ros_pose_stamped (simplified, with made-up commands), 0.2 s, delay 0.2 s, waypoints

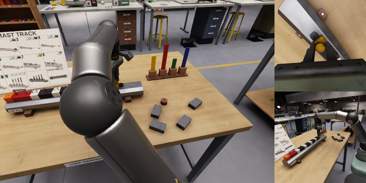R 545 154 950, 0 0 -100, -84 54 0, 26. Base. Head -10 41. Camera 16 136 1330, 74 -13 -66, -17 -99 0
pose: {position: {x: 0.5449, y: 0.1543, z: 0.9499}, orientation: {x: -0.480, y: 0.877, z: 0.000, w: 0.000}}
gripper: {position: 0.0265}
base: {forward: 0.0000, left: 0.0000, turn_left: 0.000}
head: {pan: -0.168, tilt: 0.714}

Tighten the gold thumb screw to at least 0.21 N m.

pose: {position: {x: 0.5452, y: 0.1546, z: 0.9506}, orientation: {x: -0.109, y: 0.994, z: 0.000, w: 0.001}}
gripper: {position: 0.0000}
base: {forward: -0.0001, left: 0.0003, turn_left: 0.000}
head: {pan: -0.173, tilt: 0.714}
